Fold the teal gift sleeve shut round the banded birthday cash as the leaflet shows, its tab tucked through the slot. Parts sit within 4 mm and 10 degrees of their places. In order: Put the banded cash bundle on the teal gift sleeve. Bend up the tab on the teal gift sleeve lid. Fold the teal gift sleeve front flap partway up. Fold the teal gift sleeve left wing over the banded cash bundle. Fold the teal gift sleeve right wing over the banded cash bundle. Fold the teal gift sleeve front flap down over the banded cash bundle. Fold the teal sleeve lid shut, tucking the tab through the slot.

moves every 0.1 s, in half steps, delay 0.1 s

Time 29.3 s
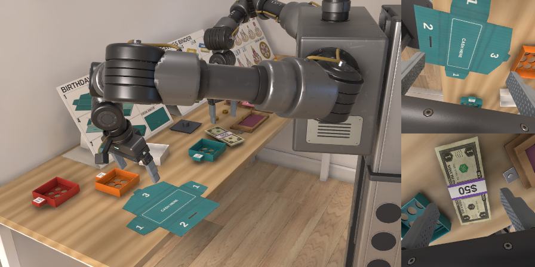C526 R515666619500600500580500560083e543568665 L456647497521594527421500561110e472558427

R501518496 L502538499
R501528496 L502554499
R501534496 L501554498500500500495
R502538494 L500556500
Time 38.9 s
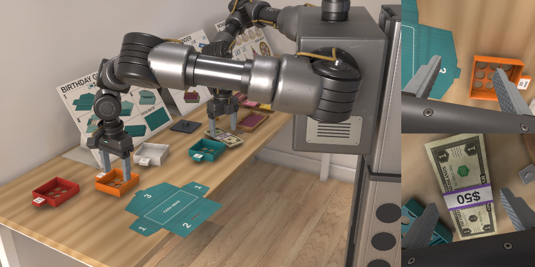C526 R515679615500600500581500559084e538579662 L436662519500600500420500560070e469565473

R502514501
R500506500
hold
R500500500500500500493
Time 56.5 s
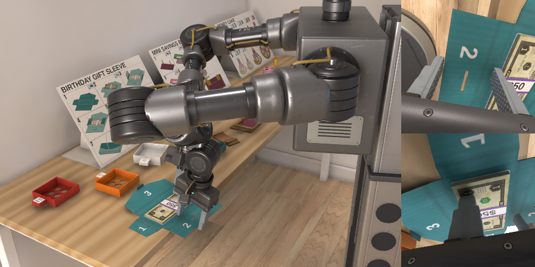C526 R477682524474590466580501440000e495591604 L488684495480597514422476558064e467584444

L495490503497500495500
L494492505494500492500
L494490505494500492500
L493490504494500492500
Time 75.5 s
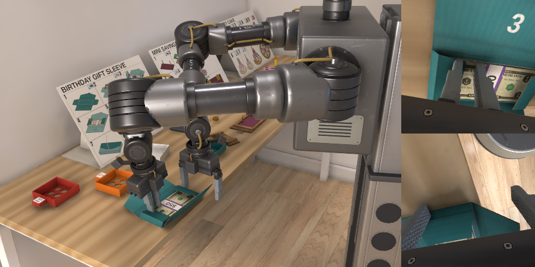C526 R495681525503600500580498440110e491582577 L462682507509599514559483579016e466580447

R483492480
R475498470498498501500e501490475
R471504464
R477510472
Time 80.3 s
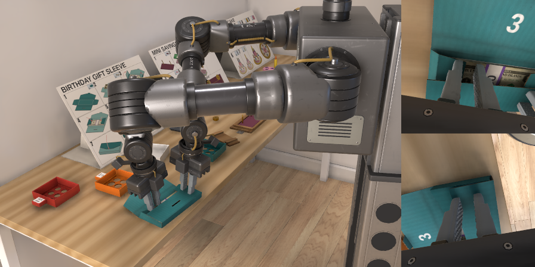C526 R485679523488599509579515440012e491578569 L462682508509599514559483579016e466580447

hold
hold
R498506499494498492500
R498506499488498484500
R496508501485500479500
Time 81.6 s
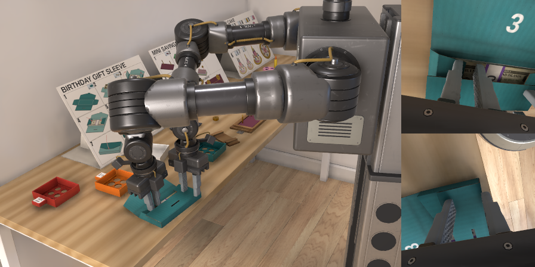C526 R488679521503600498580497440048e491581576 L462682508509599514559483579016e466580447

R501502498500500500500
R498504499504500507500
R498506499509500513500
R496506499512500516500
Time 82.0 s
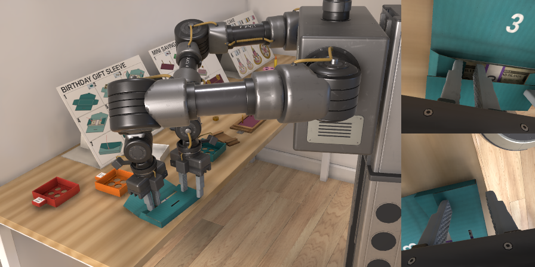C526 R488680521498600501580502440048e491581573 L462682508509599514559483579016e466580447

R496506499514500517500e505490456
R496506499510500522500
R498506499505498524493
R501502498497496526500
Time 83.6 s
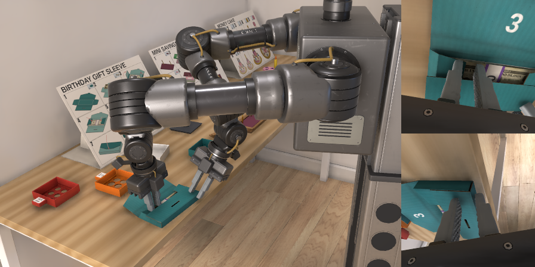C526 R490680520452587488575534443020e492586569 L462682508509599514559483579016e466580447

L498508493
L498496493
L498486493
L499476496500496500500
L495464503498480499497
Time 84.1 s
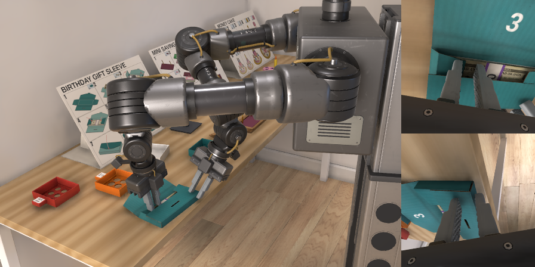C526 R490680520452587489575534443020e492586568 L462680507510599514558483579017e466579446

L490460512496460501495
L477466529493440502500
L466476546493426502500e499488548
L458484559491414502500e499498568
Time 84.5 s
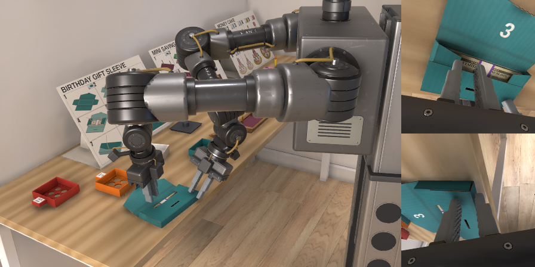C526 R490680520452587489575534443020e492586568 L460673510505599513533486593017e466576449

L454490564489406501500e499506581
L456494566488402499500e504518593
L457496562490404499488e508514594
L461494557490408497500
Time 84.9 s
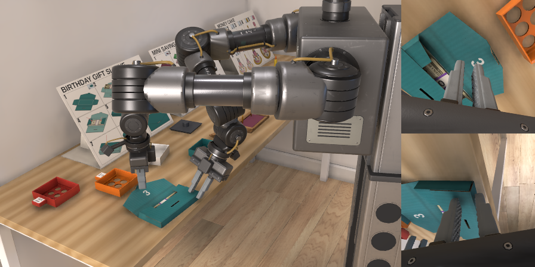C526 R490680520452587489575534443020e492586568 L451671523498600507471493595005e467577466

L467498551493414496500
L477506535493428494500e517510571
L486516521495444496500e516502553
L491528508496468499500e511506532
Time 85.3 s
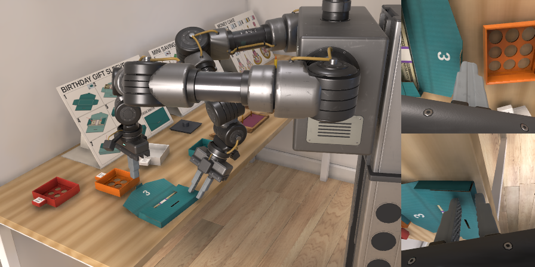C526 R490680520452587489575534443020e492586568 L446671531500600501426499567000e470579480

L498540501500488500500
L499546498
L498546499
L498530501500500500500
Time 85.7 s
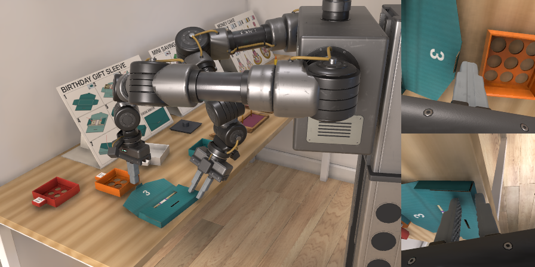C526 R490680520452587489575534443020e492586568 L445678532500600500419500559000e471584483

hold
hold
hold
R498512499 L506498495
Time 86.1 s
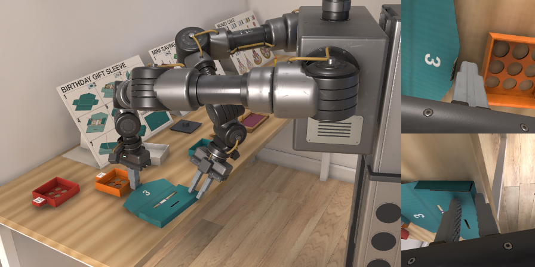C526 R490680520452587489575534443020e492586568 L445680532500600500419500559000e471585483

L511494491500502500500
L511490491
L506488493
L506486493
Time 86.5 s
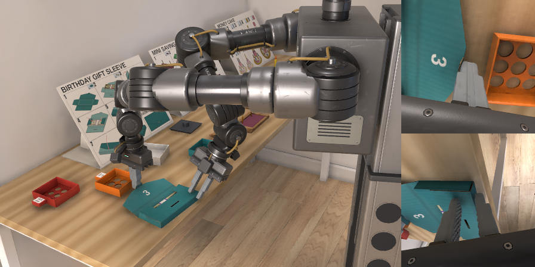C526 R490680520452587489575534443020e492586569 L447679531500600500420499560000e470584480

L509482492
L511476491
L514474487
L518472487500500500500
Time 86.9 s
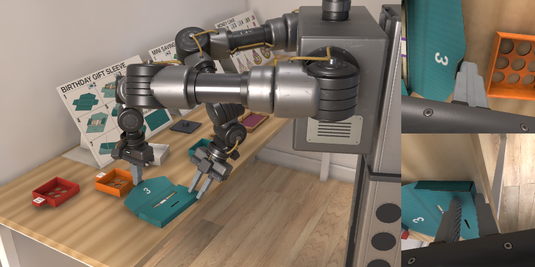C526 R490680520452587489575534443020e492586568 L449675529499600500420499560000e469580477

L521472483501500502500
L527472479503500505500
L533474474507500506510
L535478473508500509509
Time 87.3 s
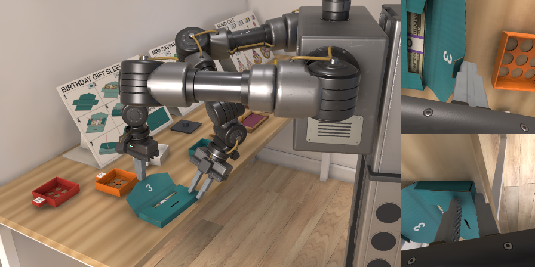C526 R490680520452587489575534443020e492586568 L453669526496600502420496560000e467576468

L537484471508500509517
L537492471506500508500
L535498473506500508516e497496460
L529504477e497496468
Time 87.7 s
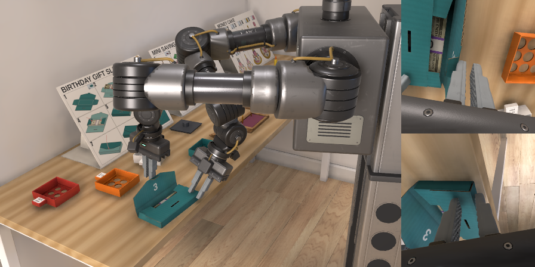C526 R490680520452587489575534443020e492586568 L460665521490599507420488559016e466575459

L525510480
L524516482
L527522479
L527528479
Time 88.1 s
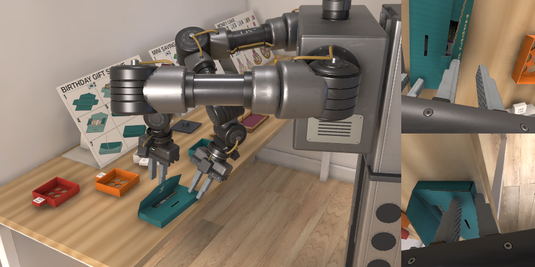C526 R490680520452587489575534443020e492586569 L466667517488599508421486559024e466576455

L522530481
L517532486
L514530487
L519522485
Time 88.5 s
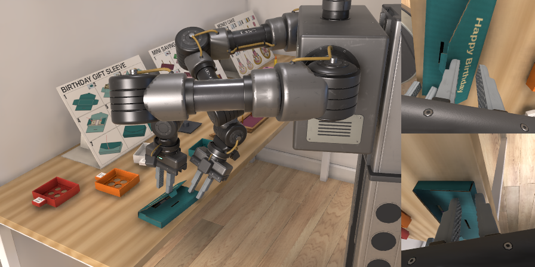C526 R490680520452587489575534443020e492586569 L470673513488599508420486559024e466581453

L522514481
L525508480
L525508480
L517510486
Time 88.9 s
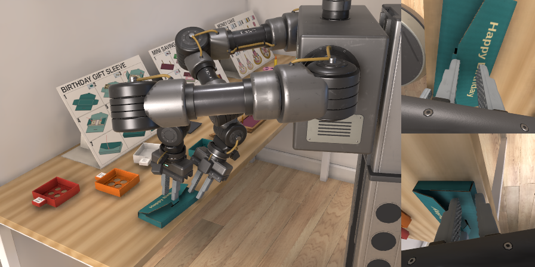C526 R490680520452587489575534443021e492586569 L475675510489599508421486559024e466583451

L508514494
hold
hold
hold
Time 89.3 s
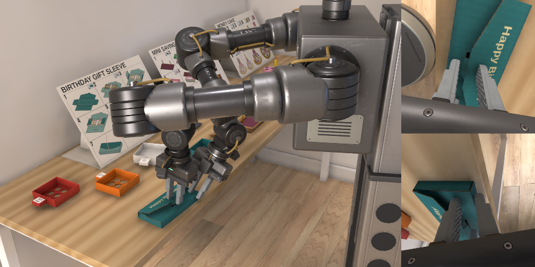C526 R490680520452587489575534443020e492586569 L476677509488599508421486559024e466584451

L498504501506500508500
R500512500 L495504503512498516500
L493506504513498514500
L490506507508500509500
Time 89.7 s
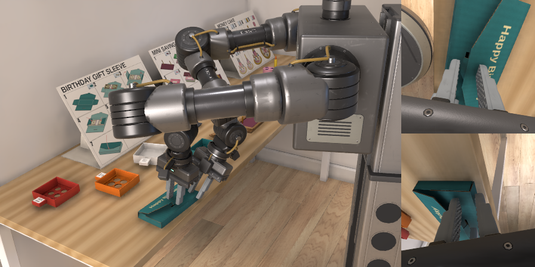C526 R490680520452587489575534443021e492586568 L476677509482598513421478558024e467586448

L490506507e499498502
L492504506e499498504
Le501498504
L498504501497500497500
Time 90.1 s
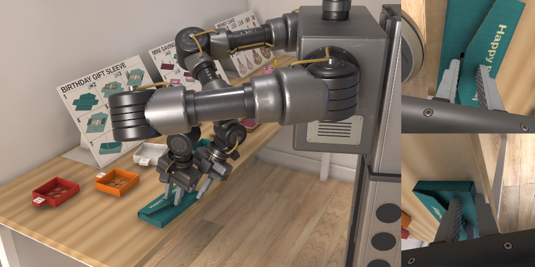C526 R490680520452587489575534443021e492586568 L475678510480597515422475557024e466586449

L498506501496500493500
L498506501493500490500
L498504501491500487500
L498504501491500489500
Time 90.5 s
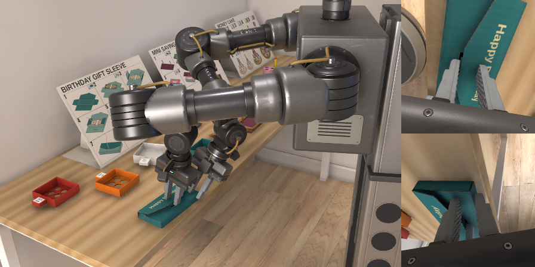C526 R490680520452587489575534443021e492586568 L475678510484598511421481558024e466585451

L498504499494500492500
hold
hold
L498504499497500495500
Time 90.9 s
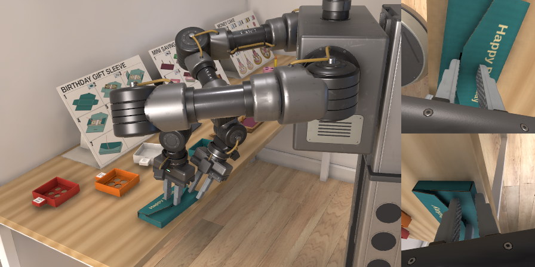C526 R490680520452587489575534443021e492586568 L475678510489599508420486559024e466585452

L500504500495500490500
L500504500491500489500
L501506498491500489500
L501508498493500490500
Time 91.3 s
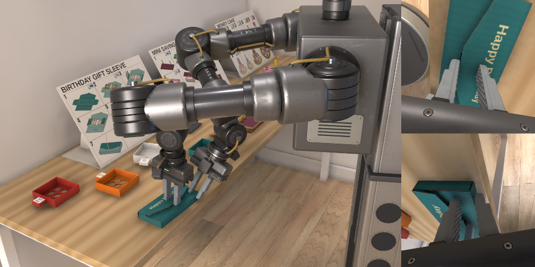C526 R490680520452587489575534443021e492586568 L475679510494600504420493559024e466585454

L500510500493500490500
hold
hold
hold
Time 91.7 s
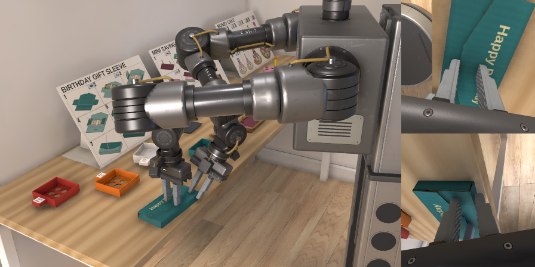C526 R490680520452587489575534443021e492586568 L475679510499600500419499559024e466585456

R502494501 L501490498
R504476501499500496514 L500470494501500498514
R515454506496500491500 L493450481
R527442514496500486534 L487440465500500500533
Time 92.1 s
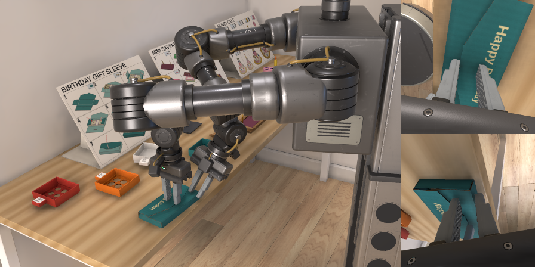C526 R490677520453588488576533443023e491582570 L475676509500600501419500559024e466581453

R538444521495500480500 L483442451e502422457
R541454524494500477526 L476448445498500499529
R538462526494502477500 L474458447
R533466522493502479500 L477466456
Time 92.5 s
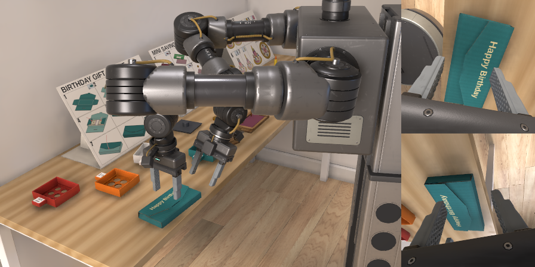C526 R498667524465592485579521442070e491574579 L471665500500600500419500559070e467569444

R521480512 L487480471500500500500
R509492505
hold
L499500502
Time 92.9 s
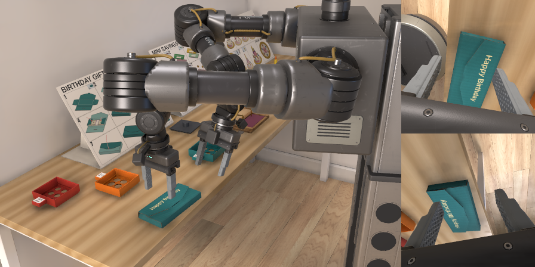C526 R501663526471594483580514441070e491572584 L469661495500600500419500559070e467567440

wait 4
L502500501
hold
hold
hold
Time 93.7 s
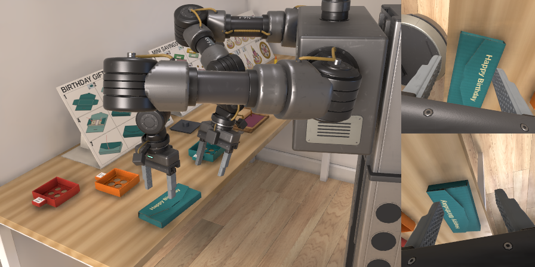C526 R501663526471594483580514441070e491572583 L469661495500600500419500559070e467567440

R490512493503500505495 L502506507
R479526486503498511500 L503514518
R469538478505498518495 L504522530499500498500
R465540477507498521500 L503528538499500498503
R465542475507498521495 L506532543499500498500
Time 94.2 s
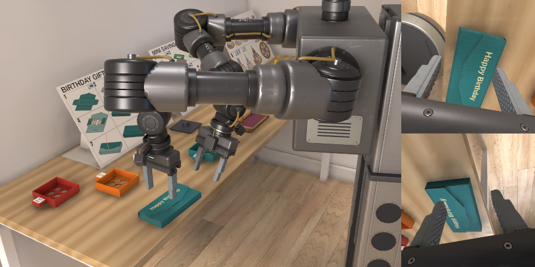C526 R497669523464592485579522442061e491577576 L469664499501600500419501559070e467570446

R467542476505498520500 L506534543
R476540483504498514495 L506534543499500498500
R486536492502500509500 L506534543
R492526500501500504495e502518492 L505534539498500499500
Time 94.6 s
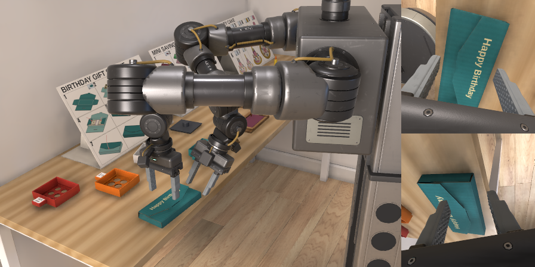C526 R491677519454588488577532444051e492585569 L470671508502600499419503559073e466576456

R496516505 L504534528498500499500
R497508503500500500495 L502532515
R498510501 L501528504
R498512499500500500495 L499520502
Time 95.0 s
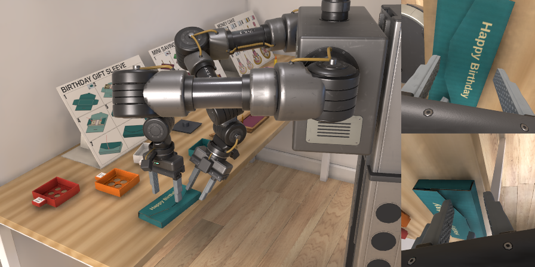C526 R490680520453587488576533444041e492586570 L471677512503600497419504559073e466581461

R500514500500500500500 L500514500
R502514501501500498495 L500508500
R502512501
R504512499499500496495
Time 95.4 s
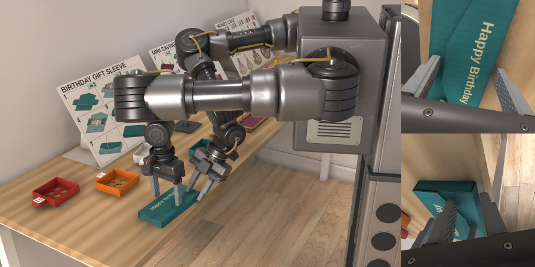C526 R489681520452587489576535444032e492587569 L471680513503600498419504559073e466582461

L498500499500500500495
R507514498497500495495
hold
R507514498497500495495 L498500499500500500495
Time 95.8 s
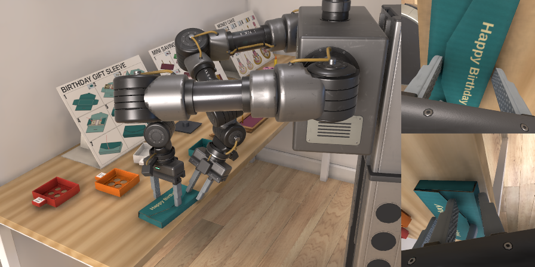C526 R489680520451587489575535444028e492587569 L471680513503600498419504559068e466582461

hold
R505514497499500496504 L500500500500500500495
hold
L498500499500500500495
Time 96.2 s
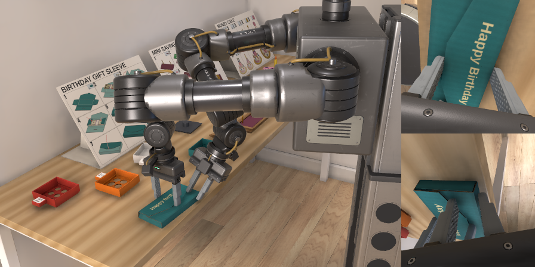C526 R489680520451586489575535444028e492587569 L471680513503600498419504559062e466582461

hold
L498500499500500500504
hold
hold
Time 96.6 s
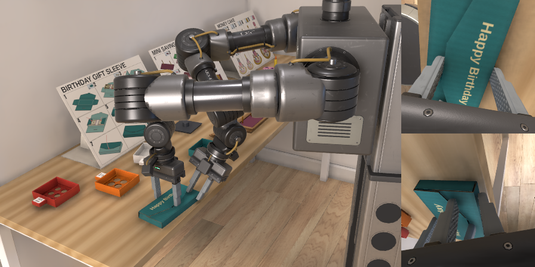C526 R489680520451586489575535445028e492587569 L471680513503600498419504559062e467582461

hold
hold
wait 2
L496498499499500498500
L496498499497500495500
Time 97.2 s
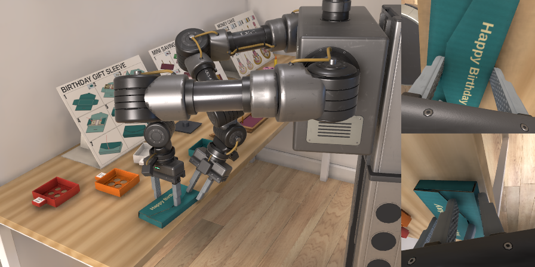C526 R489680520451586489575536445028e492587569 L471680513503600497419504559062e467582461

L498496499496500493500
L498496499494500492500
L498496499493500490500
R504514499497500495504 L498496499493500490500
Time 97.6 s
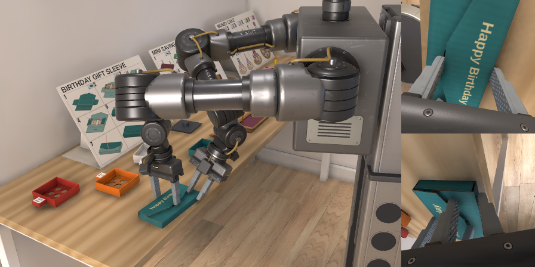C526 R489680520451586489575535445027e492587568 L471679513509599494420511559062e467582464

L499496498493500490500e499490525
L499496498491500489500
L499496498489500486500
R502514501 L498496499487500486500e506490537
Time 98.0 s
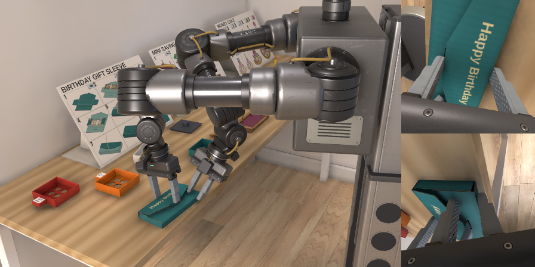C526 R490680519451586488575535445026e492587569 L471679513516598489421520557062e467581468

L499496498488502484500
R501514502499502496504 L501494498489502486500e507486540
L501496498493502490500
hold
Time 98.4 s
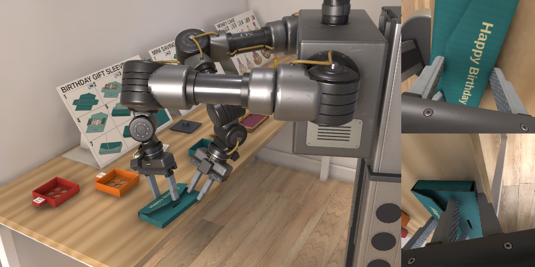C526 R490680519451587488576535444026e492587569 L471677513525595482423530556061e469578475

R499514502499500496500 L501504498498502499504
hold
L498506499498500499504
L498508499499500498504
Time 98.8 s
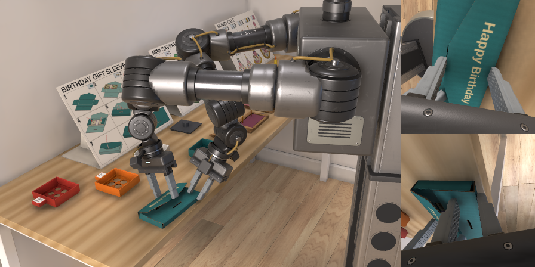C526 R490680519452587488576534444025e492587569 L471677513524595482423530556055e469578475

L501508498499500498504
L501508498500500500504
L501508498500500500504
L501508498499500498504
